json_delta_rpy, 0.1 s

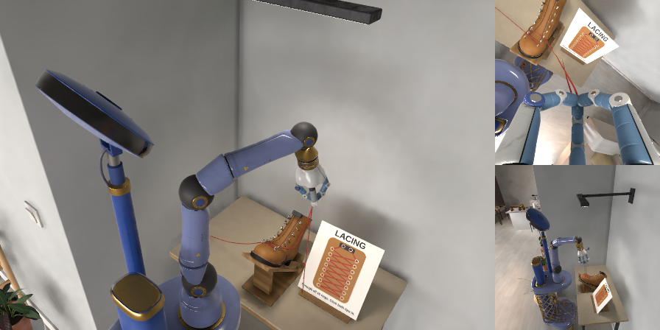R 375 -201 1373, 22 -14 -97, 7 -99 15, 0, tips 0 -7 134, 5 4 134, -6 4 134. Base. Camera -517 -618 2174, 65 50 -57, 62 -79 2

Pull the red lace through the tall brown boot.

{}
